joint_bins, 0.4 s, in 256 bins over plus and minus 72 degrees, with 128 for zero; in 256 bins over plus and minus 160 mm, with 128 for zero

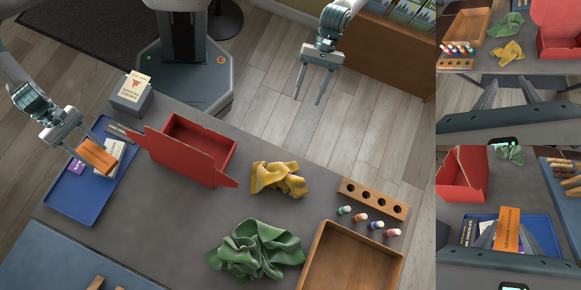R joints 88 57 -90 100 -81 49 -17, 698 -238 101, 37 54 -76, 83 -56 1, 61. L joints 111 94 -97 131 -98 65 26, 516 446 186, 62 -17 -77, -26 -97 0, 60. Torso joints 561. Base. Camera 1080 112 1224, -35 4 -93, -1 100 5

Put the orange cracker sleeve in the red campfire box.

134 133 124 160 97 129 180 119 128 128 128 128 128 128 128 119 128 128 128 128
